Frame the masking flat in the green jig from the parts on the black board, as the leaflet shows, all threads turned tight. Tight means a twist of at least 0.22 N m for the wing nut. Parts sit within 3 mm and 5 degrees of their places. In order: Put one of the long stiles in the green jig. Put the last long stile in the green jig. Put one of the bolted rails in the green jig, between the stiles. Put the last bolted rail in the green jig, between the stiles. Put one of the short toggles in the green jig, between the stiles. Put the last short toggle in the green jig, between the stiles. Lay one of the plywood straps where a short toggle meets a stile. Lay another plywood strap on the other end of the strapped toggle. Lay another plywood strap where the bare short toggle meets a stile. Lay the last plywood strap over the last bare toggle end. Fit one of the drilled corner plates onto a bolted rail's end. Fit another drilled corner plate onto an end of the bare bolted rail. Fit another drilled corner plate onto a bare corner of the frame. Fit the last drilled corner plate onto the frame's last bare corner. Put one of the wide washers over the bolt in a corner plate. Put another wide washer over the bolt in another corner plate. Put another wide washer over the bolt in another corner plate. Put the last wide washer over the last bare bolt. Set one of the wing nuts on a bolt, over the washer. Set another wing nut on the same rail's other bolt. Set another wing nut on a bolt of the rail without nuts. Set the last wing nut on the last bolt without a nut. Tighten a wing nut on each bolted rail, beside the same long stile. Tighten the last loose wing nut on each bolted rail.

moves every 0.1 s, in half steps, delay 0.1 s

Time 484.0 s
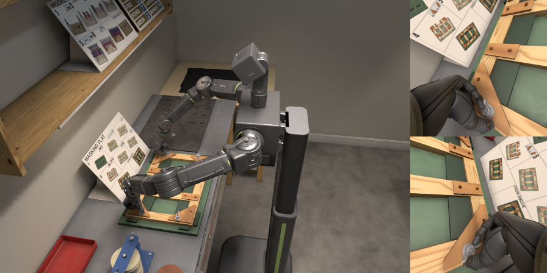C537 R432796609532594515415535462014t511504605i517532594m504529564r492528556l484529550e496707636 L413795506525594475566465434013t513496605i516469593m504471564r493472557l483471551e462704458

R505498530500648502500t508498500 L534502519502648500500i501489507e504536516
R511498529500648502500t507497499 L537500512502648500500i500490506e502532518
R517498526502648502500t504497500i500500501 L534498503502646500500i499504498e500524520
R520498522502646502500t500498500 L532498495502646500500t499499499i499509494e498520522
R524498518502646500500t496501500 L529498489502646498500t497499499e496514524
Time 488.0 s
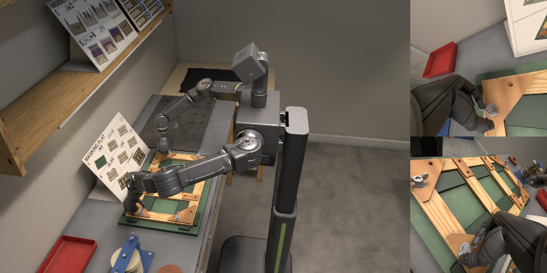C537 R437792606499594534503534406015t521504605i517532594m504529564r492528556l484529550e496709635 L412791502532594513587466535013t513496605i517468594m504471564r493472557l483471551e462701456

hold
Rt494500500
Rt493501500
Rt493501500
hold
Rt498500500
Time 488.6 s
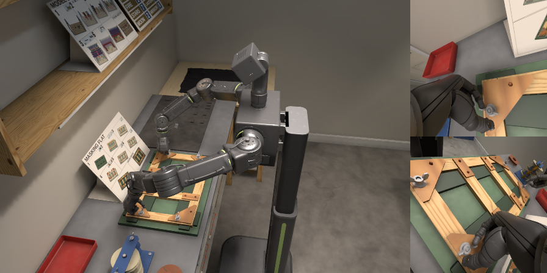C537 R437792606499594534503534406014t514504605i517532594m504529564r492528556l484529550e496709635 L412791502532594513587466535013t513496605i517468594m504471564r493472557l483471551e462701456

hold
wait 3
L498500502500522502500
L493504507500548502500
L493504515500582500500
L496502522500610500500e499510506
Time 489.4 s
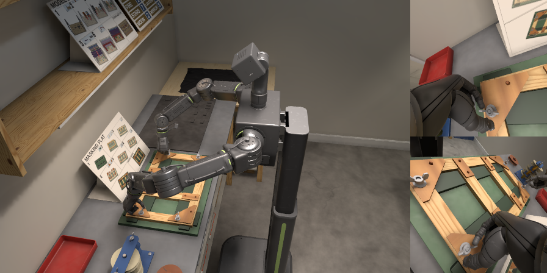C537 R437792606499594534503534406014t513504605i517532594m504529564r492528556l484529550e496709635 L411791502533594508591466522013t513496605i517468594m504471564r493472557l483471551e462701456

L503500526502628500500e499508506
L507498527502636502500
L513496525502638502500
L514496523502634502500
L518498518502618502500
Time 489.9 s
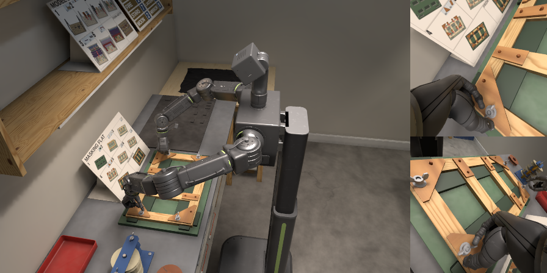C537 R437792606499594534503534406014t513504605i517532594m504529564r492528556l484529550e496709635 L412792507527594479574465442013t513496605i517468594m504471564r493472557l483471551e462703456

L515498513502594500500
L513498507500560500500
L508498503500530500500
L504498502
hold
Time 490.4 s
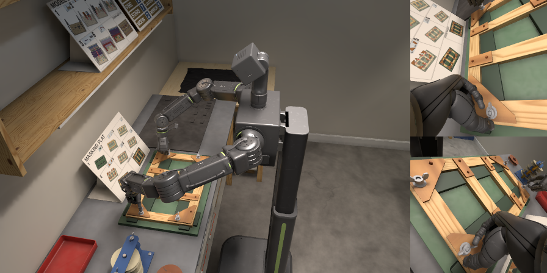C537 R437792606499594534503534406014t513504605i517532594m504529564r492528556l484529550e496709635 L413791508513594469535466413013t513496605i517468594m504471564r493472557l483471551e463707457

hold
hold
L504516500500504500500e499508512
L506532499500512500500e498518520
L510532501500536500500
L517518504500564500500
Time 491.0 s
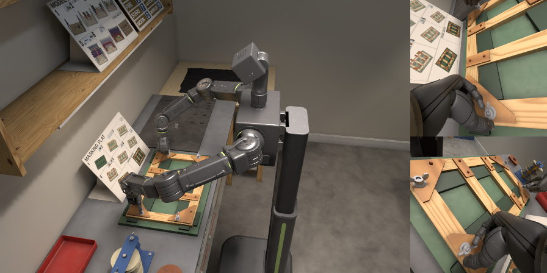C537 R437792606499594534503534406014t513504605i517532594m504529564r492528556l484529550e496709635 L414795508512594468531466411013t513496605i517468594m504471564r493472557l483471551e463708458

L522506504500598502500
L530502501500626500500
L534500495500642500500t497499499i500500502e496516524
L533500489500650500500t496499499i500499502e493510527
L528500483500652500500t495499499i500498503e494504525
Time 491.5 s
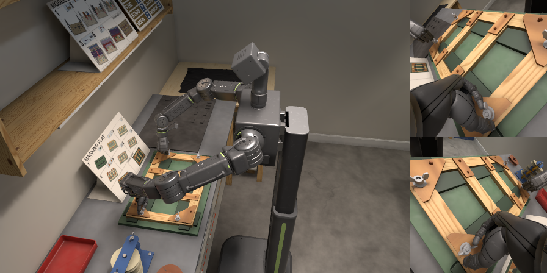C537 R437792606499594534503534406014t513504605i517532594m504529564r492528556l484529550e496709635 L417796509486594468462465414014t513496604i516469594m504471564r493472557l483471551e463713461

L524498479500650498500t496498499e496502522
L518498478500632498500i501498501e496498519
L512498481500602498500e492490519
L505498493500542498500e492486517
L501496506500482500500
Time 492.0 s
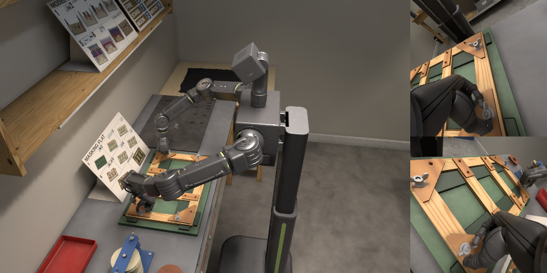C537 R436792606499594534503534406014t513504605i517532594m504529564r492528556l484529550e496709635 L421796505467594492409466478014t511495603i517466596m504471564r493472557l483471551e462712464

L494490517498422500500
L488486521500382500500t502501501i499502498
L482482520500360500500t505501502
L478482516500350500500t504501502e504492481
L475480511500348500500t501500501e502482480
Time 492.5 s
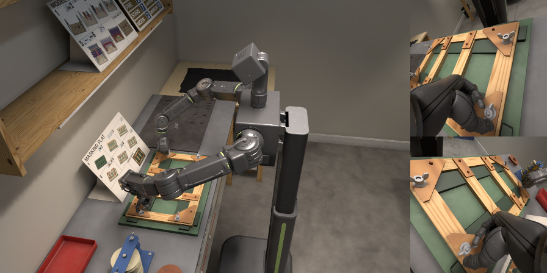C537 R437792606499594534503534406014t513504605i517532594m504529564r492528556l484529550e496709635 L418794508478594473439465429014t513496605i517468594m504471564r493472557l483471551e462711463

L472480505502346502500t499499500e500474478
L472484499502346502500t499499499e500472478
L471490491502346502500e498468484
L475494486502348502500
R502498500 L478496480502348502500
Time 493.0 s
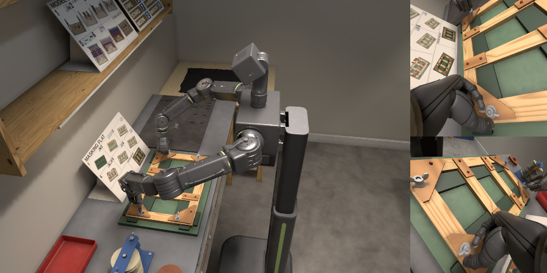C537 R437792606499594534503534406014t513504605i517532594m504529564r492528556l484529550e496709635 L414792508513594467534465413013t513495604i517468594m504471564r493472557l483471551e462706459

L484498478502348502500
L487498473500348502500
L495498470500348502500e502494496
L499496470500352502500e503506494
L504498476500376502500e502510498
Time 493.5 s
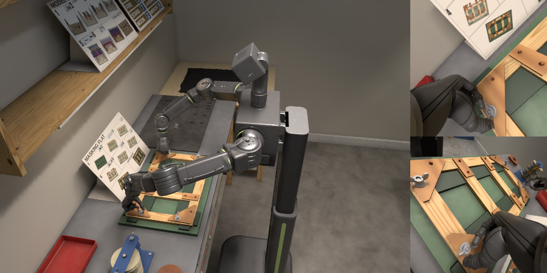C537 R436792606499594534503534406014t513504605i517532594m504529564r492528556l484529550e496709635 L411792504535594496593465488013t513495604i517468594m504471564r493472557l483471551e462700457

L504498481500410502500
L505498489500448502500
L504498496
L502498500500490500500
hold
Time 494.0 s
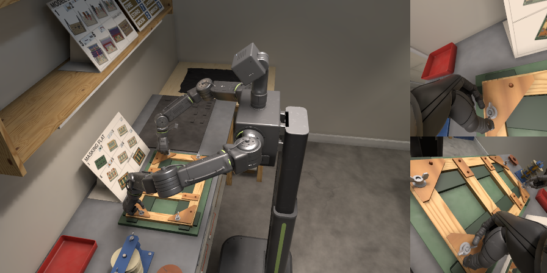C537 R436792606499594534503534406014t513504605i517532594m504529564r492528556l484529550e496709635 L411792502531594513588466534013t513495604i517468594m504471564r493472557l483471551e462701456

hold
hold
R502518500500504500500
R500534500500512500500
R494532501500536500500e492516485
R488520503500562500500e499504494
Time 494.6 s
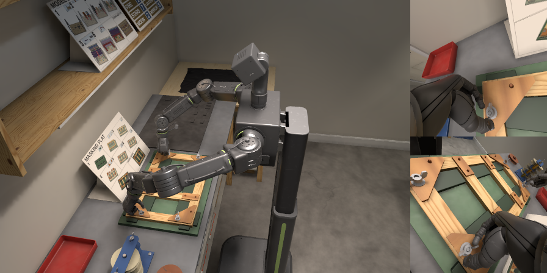C537 R436794606500594534501534406014t513504605i517532594m504529564r492528556l484529550e496711634 L411791502532594514587466535013t513495604i517468594m504471564r493472557l483471551e462701456

R483506508500596502500e500492504
R479500512500624502500e503484510
R480498518500640502500e501476510 L504498500
R482500522500646500500e499472506
R487500527498648502500t502500500e492466503
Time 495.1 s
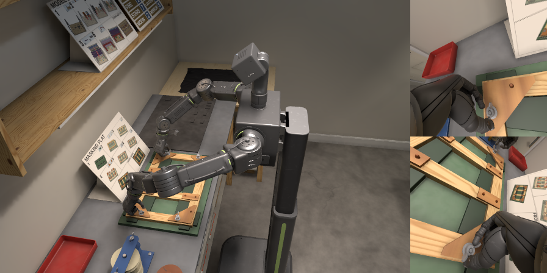C537 R433796607521594528443535426014t512504605i517532594m504529564r492528556l484529550e496709635 L411791502532594514587466535013t513495604i517468594m504471564r493472557l483471551e462701457

R491498529498648502500t503498500i500499499e492470501
R497498528500636502500t503497500
R502498524500620502500t503497500e500496502
R506498520500596502500e504506504
R506498516500576502500
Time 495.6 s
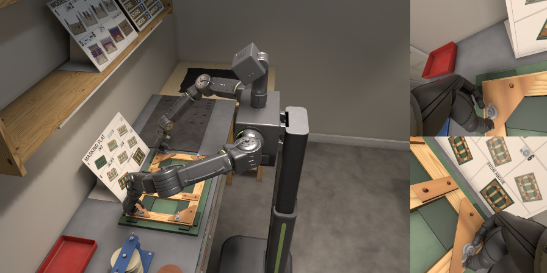C537 R432797612535594498406535506016t512502604i517532594m504529564r492528556l484529550e495703636 L411792502532594514587466535013t513495604i517468594m504471564r493472557l483471551e462701456

R507498511500564502500
R509498511500562500500
R509498511500562500500t501504500i500500501
R511498509500564500500t502507500i500501501
R513498509500564500500t504509500e495500494
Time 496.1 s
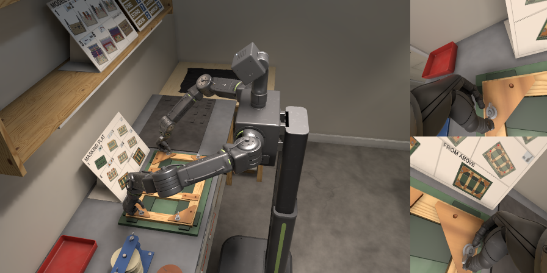C537 R433797614529594481420534550016t511502604i517532594m504529564r492528556l484529550e496704637 L411792502532594513587466535013t513495604i517468594m504471564r493472557l483471551e462701456

R513498509500564500500t507509500e493500493
R513498509500564500500t510508500
R513500509502564500500t513507501i500499500
R515500507502564498500
R515500505500564498500
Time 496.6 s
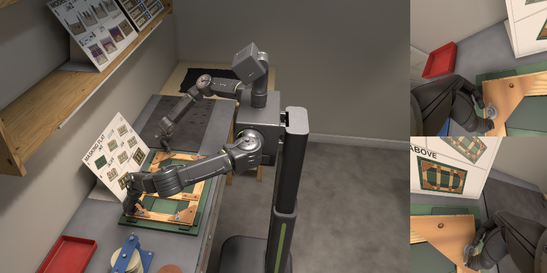C537 R434796615518594471450534580013t510505604i517533594m504529564r492528556l484529550e496704636 L411791502532594514587466535013t513495604i517468594m504471564r493472557l483471551e462701456

R517500504500564498500
R516500502500562500500t506500500i500499499e493504491
R514500501500550500500t509499499i500498498
R512500501500538500500t512497499
R510500499500528498500t517498500i499498498
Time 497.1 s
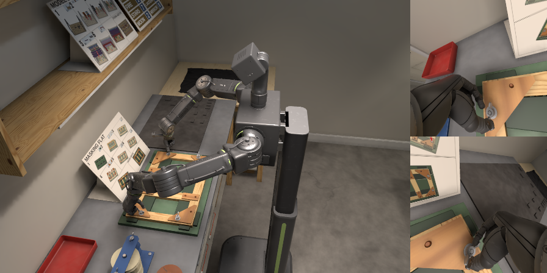C537 R436797616504594466488534593015t507504604i517532594m504529564r492528556l484529550e496705636 L411792502532594513587466535013t513495604i517468594m504471564r493472557l483471551e462701457

R510498499500524498500t515500501i499498498
R504498500500500500500t514503502
hold
hold
hold
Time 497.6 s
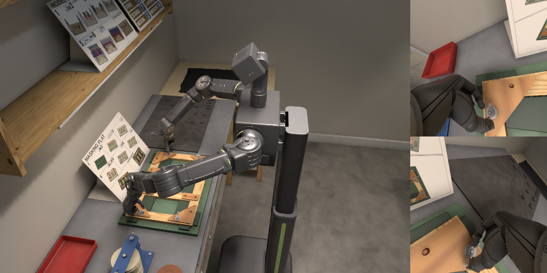C537 R437797616501594466496534594014t506504604i517532594m504529564r492528556l484529550e496706635 L411792502532594514587466535013t513495604i517468594m504471564r493472557l483471551e462701456

hold
L502502502
L502516502500504500500
L502532504500512500500
L501530508500534500500
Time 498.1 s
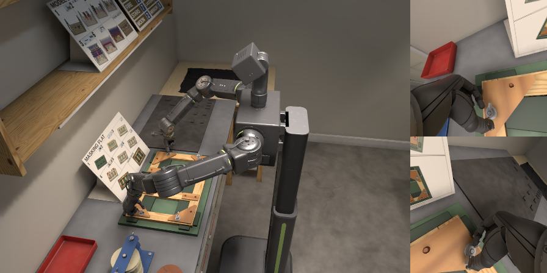C537 R437796616501594466495534594014t507504605i517532594m504529564r492528556l484529550e496706636 L411793502532594513587465534013t513495604i517468594m504471564r493472557l483471551e462701457

L499518512500560500500
L500506520500594500500e499506508
L502500524500620502500
L507498529500636502500
L511498529500642502500t498500501i500500501
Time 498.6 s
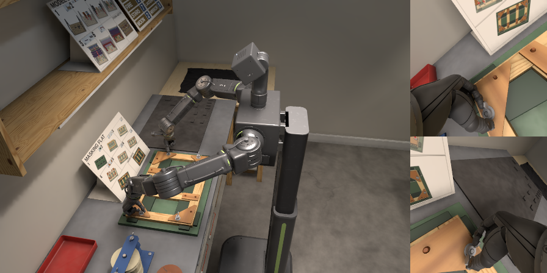C537 R437796616501594466495534594014t507504605i517532594m504529564r492528556l484529550e496705636 L411796504535594494592465483013t513496604i517468594m504471564r493472557l483471551e462704458

L517498526500644502500t497500500
L522500524502644502500
L526500519502644500500t497500500e505530514
L529500513502646500500t497500500i500499501e500528520
L531498507502646500500t497501500e500524522
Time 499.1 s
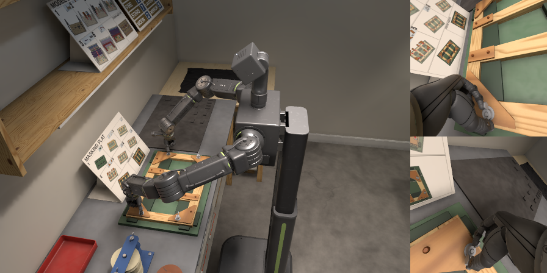C537 R437796616501594465495535594014t507504605i517532594m504529564r492528556l484529550e496705636 L414796508514594468535465413014t512497605i516469594m504471564r493472557l483471551e463709459

L532498503502644500500t498501500i501498501e500522522
L530498497502632500500t499501500i501498500e498516522
L526498495500616500500
L520498494500592500500
L516498494500572500500
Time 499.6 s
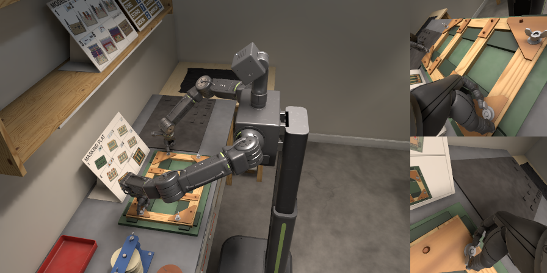C537 R437797616501594465495535594014t507504605i517532594m504529564r492528556l484529550e496705636 L418796508482594471451466420017t513498605i517467594m504471564r493472557l483471551e463713462

L513498493500562500500
L511498491500558500500
L511498491498560500500
L509498489498560500500t498495500i500501501e495496515
L509498489500560500500t497492499i499502501
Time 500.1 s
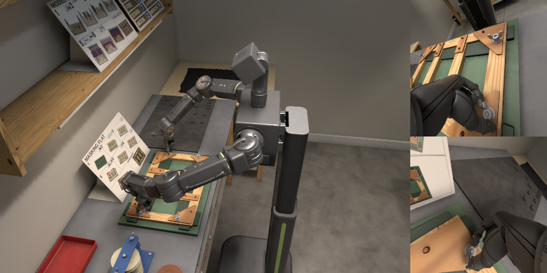C537 R437796616501594465495535594014t507504605i517532594m504529564r492528556l484529550e496705636 L420796507471594481421466449017t515499605i517467594m504471564r493472557l483471551e463713463

L509498489500560500500t494490498i499503500
L507500489500556500500t492489498i500502501
L505500489498552500500t489488498i500502500
L505500491498536500500t486489497i500501499
L504500496
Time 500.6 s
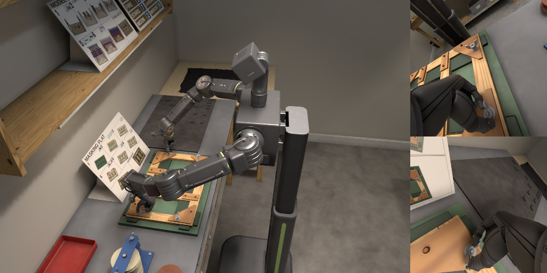C537 R437796616501594465495535594014t507504605i517532594m504529564r492528556l484529550e496705635 L421796505466594494408466483012t515495604i516469595m504471564r493472557l483471551e462713464

hold
hold
hold
R496500500500462500500 L501500508500462500500
R488500499502422500500 L498498516500422500500e498504504
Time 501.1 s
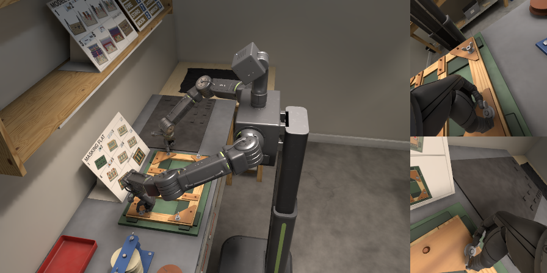C537 R437797616502594465494535594014t507504605i517532594m504529564r492528556l484529550e496705635 L420796505466594495407466487011t514493604i517468594m504471564r493472557l483471551e462713464

R481500494502382500500e500494502 L492498521500384500500e500504500
R477498488502362500500t505502499i500500501e498492502 L486496523500364500500e502502496
R476490482500356500500t502501499e500488502 L480490524500356500500t508507502i500499500e505496487
R480480480500360500500t498499499e500488504 L476480521500358500500t513506503i500499499e502488484
R486474483500384502500t497499499e503488506 L479472514502382502500t514503503e500480480
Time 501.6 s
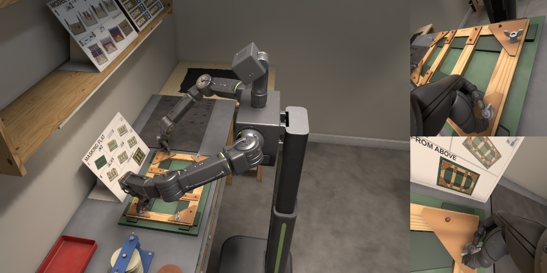C537 R433796614528594479427535558013t516505604i516532594m504529564r492528556l484529550e496704636 L418796508481594471446465423010t509492604i516469594m504471564r493472557l483471551e463713463

R495478488500426502500t497500500 L488476505502424502500t505503501
L496486500502462502500t497501499
Lt495501499i500501501
Lt495500499
R502498500
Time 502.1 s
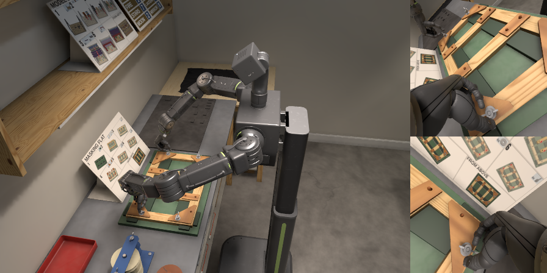C537 R432793613533594492409534523014t512505604i516532594m504529564r492528556l484529550e497702638 L416793509495594466484465407014t515496605i517468594m504471564r493472557l483471551e463710460

L502498502
hold
L504498500
R502494496500492500500 L500492498500490500500
R501490494500484500500 L498484498500478500500
R501486492500480500500 L496482498500476500500
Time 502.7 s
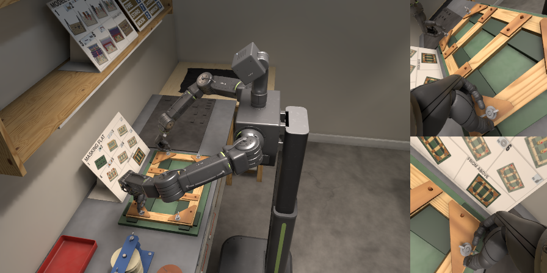C537 R432793612534594492409534521013t512505604i516532594m504529564r492528556l484529550e497702638 L416792509495594466487466407014t512496605i516468594m504471564r493472557l483471551e463710460

R501484494500480502500
hold
hold
hold
hold
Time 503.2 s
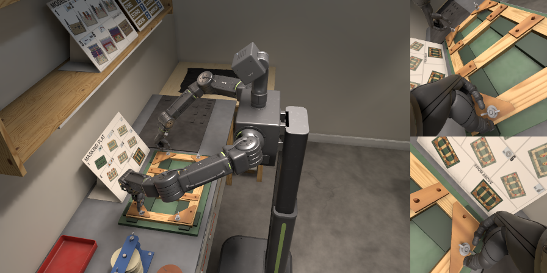C537 R432791612533594496407534512013t512505604i516532594m504529564r492528556l484529550e497701638 L416791509499594466495466406014t512496605i516468594m504471564r493472557l483471551e463708459

R510488495500490500500 L508490499
R521480490500478500500 L516484496500496502500
R540478480500454500500 L533482493500492502500
R561482472500430498500 L553486489500486500500
R579488466500410498500e527486527 L573488483500480500500
R591492463500400498500e531486529 L586492479500476500500e524470439
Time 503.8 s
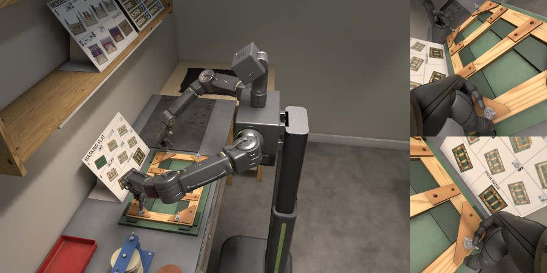C537 R437788609534594503406534492013t512505604i516532594m504529564r492528556l484529550e500699642 L419788508499594466499466406014t512496605i516468594m504471564r493472557l483471551e464706454

R598496460500396498500e531488527 L594494478502476500500
R603496462498394498500e533492527 L596496478502474500500
R605498463498392498500e528492523 L596496478502474498500
R607498467500392498500 L596496478500474498500
R609498469500392498500 L596496478500476498500
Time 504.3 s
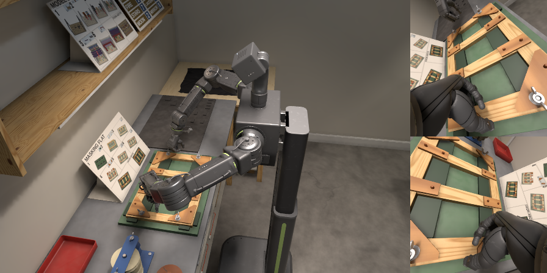C537 R455787603523594525435534432013t512505604i516532594m504529564r492528556l484529550e507696648 L438787504504594466515466407014t512496605i516468594m504471564r493472557l483471551e470700441

R610498471500394498500e532510521 L592498479500476500500
R606500475500402498500e530516517 L581504482500478500500
R595506480500412498500e521514512 L565510485500482500500
R569516487500436498500 L541516490
R541522492500460498500 L523520494
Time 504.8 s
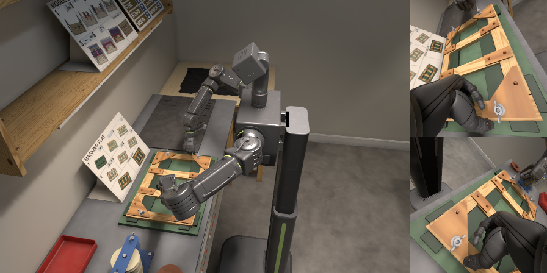C537 R476787597501594535496535406013t512505604i516532594m504529564r492528556l484529550e513697652 L455787500509594467530466411014t512496605i516468594m504471564r493472557l483471551e477700432

R520518496 L508514497500498498500
hold
R506504499
hold
hold
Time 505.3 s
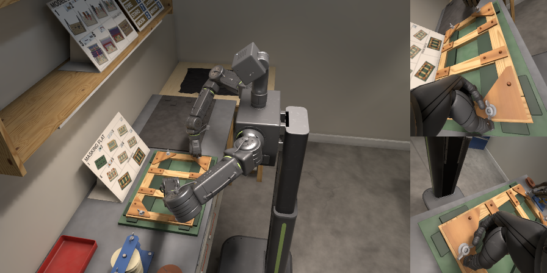C537 R480790596496594534512535407013t512505604i516532594m504529564r492528556l484529550e513699652 L457790499511594468532466412014t512496605i516468594m504471564r493472557l483471551e477702431

hold
L502500500
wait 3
R502502504500490500500 L498500502500486500500
R503504506500478500500 L494502503500472500500
R505504506500470500500 L490502501500462500500
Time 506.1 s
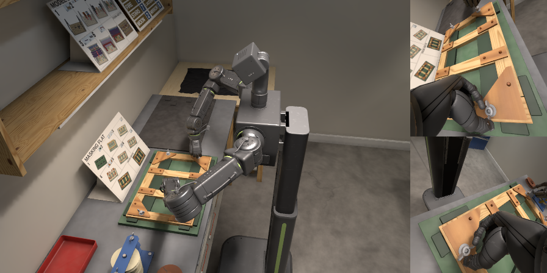C537 R481790596495594534513535407013t512505604i516532594m504529564r492528556l484529550e513699652 L457790499512594468533466412014t512496605i516468594m504471564r493472557l483471551e477702431

R506502503500470500500 L492502499500460502500
R506500501500478500500 L496500496502472502500
hold
R502498500 L500498498500494500500
hold
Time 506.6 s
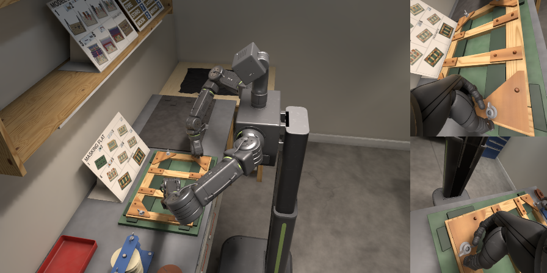C537 R481791597490594533529534411013t512505604i516532594m504529564r492528556l484529550e513699651 L456791499518594472552466421014t512496605i516468594m504471564r493472557l483471551e478704431

hold
hold
hold
R502516500500504500500 L504516502500504500500
R500532498500512500500 L506532501500512500500
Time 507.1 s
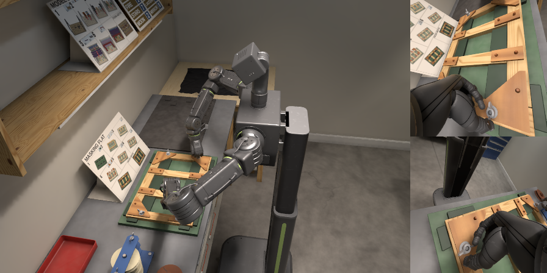C537 R481791597490594533529534411013t512505604i516532594m504529564r492528556l484529550e513699651 L456791499519594471552466422014t512496605i516468594m504471564r493472557l483471551e478704431

R496532498500534500500 L510532503500536500500
R490520499500560500500e504512500 L515520507500564500500e480492520
R482506502500594502500e515506509 L521506508500598500500e474478525
R479502506500620502500i500500499e523508512 L529502505500624500500t500499500i500499500e473478527
R477500510500634502500 L532500501502640500500i501498500e480490522
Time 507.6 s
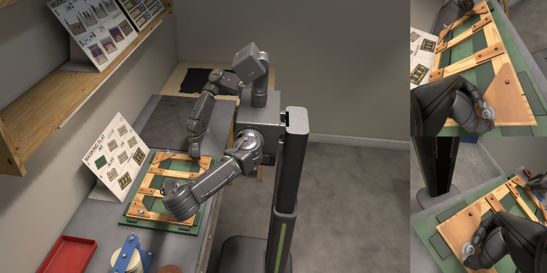C537 R479795597503594535495535406014t512505604i517532594m504529564r492528556l484529550e513702651 L458795500507594466518465408014t513496605i516469594m504471564r493472557l483471551e475704434

R475500515498642502500t502499500i500499498 L532500495502648500500i501497500
R480498518498644502500t503501500i500498498 L531500489502650500500
R484498522500646502500t504503501i500497498 L529498485502652500500i500497502
R488498525500646502500t504505501 L526498479500652500500
R495498529500646502500t504507501i500496499e527526505 L521498474500652498500t499500500i500501502e488504517
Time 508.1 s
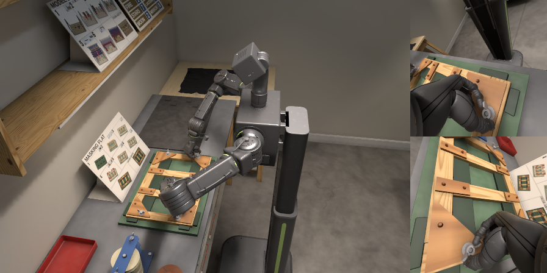C537 R476796600531594517419535454013t513505604i517532593m504529564r492528556l484529550e520706654 L462795499474594478430466437015t514496605i517467593m504471564r493472557l483471551e472702438

R501498530500644502500e520524502 L513500471500652498500t497499500i500503501
R505500528500642502500t503505501i500498501e514522501 L507500469500652498500i500506499
R508500523502624502500t501501500e510524497 L499500470500652500500t496497499i500506497
R510500517502596502500e504518496 L493500471498648500500t495497500i500505496
R505500506502538500500t499495499i500503500 L490500477498630500500i499503496
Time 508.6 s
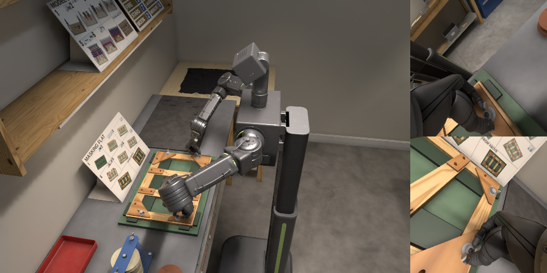C537 R476795605531594485415535540009t513508605i517530594m504529564r492528556l484529550e525711655 L464795494468594512411466531013t512496604i517470594m504471564r493472557l483471551e470702441

R499498494500478500500t499495498i500506501 L490498483498600500500
R494492482500420500500t499493498 L495498492498542502500
R496486476500382500500t500493498i500502500e488472503 L504498504500480502500
R499484472500360500500t500497500i500498499 L512494515500420502500t502500500i501495503
R503482470500352500500t501502501 L512488523500382500500t504500500i501494504
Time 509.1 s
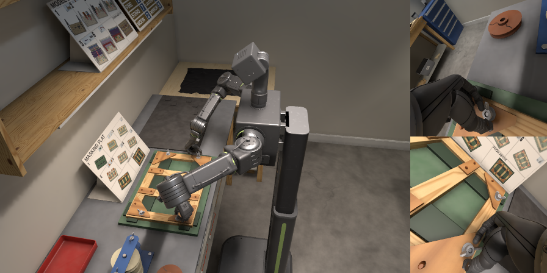C537 R475794603535594496407535512019t512500603i517535595m504529564r492528556l484529550e525711655 L463795492475594523430466563011t510495605i516472591m504471564r493472557l483471551e468699443

R509480469498348500500t501505501 L509482527500360500500t507501499i501496502e512508483
R513480471498348500500 L503482530500352500500t502500500
R519484474498346500500 L497480530500348500500t499500500
R524490479498348500500e463466488 L491482529500348500500i500501500
R529494485498348500500 L486486525502346500500t498500500
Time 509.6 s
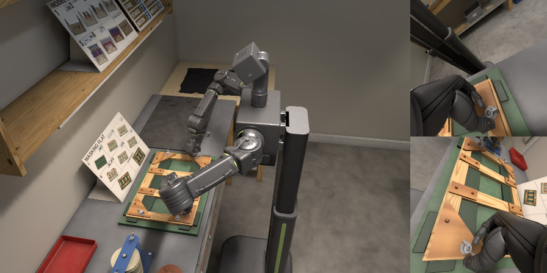C537 R477791599521594529445535424014t513504604i517532594m504529564r492528556l484529550e520704654 L464792497467594492409466477014t514495605i517467594m504471564r493472557l483471551e471702440

R531496491498348500500 L480490522502346502500e520506476
R532496497498346498500 L476494517502346502500e520504476
R532498503500346498500 L473496511502348502500e520502476
R531498509500346498500 L472498505502348502500
R527498513500352498500e483502490 L472498499502348502500
